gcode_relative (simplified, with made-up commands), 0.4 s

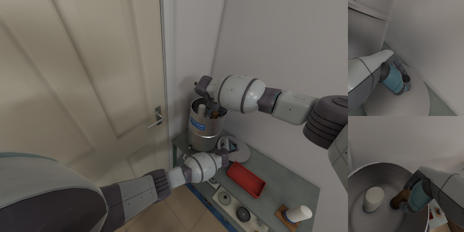R 776 50 319, 1 0 -100, 63 -77 1, 45, tips 21 24 153, 30 89 155, 6 89 155. L 809 -150 42, 52 -67 -54, -79 -61 0, 11, tips 21 -36 153, 23 -80 154, 9 -56 78. Base. Camera 102 34 856, 68 30 -67, 41 -91 0

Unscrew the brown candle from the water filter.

T1 G91 G1 X-0.1 Y0.4 Z-0.1 A-0.3 B0.2 C18.2 S26.2
T1 M100 (thumb) 2.2 30.5 -7.8
T1 M100 (index) 0.1 -19.1 -5.0
T1 M100 (middle) -0.1 -6.8 -2.8
T2 G91 G1 X0.0 Y0.0 Z0.0 A0.0 B0.0 C0.0 S0.0
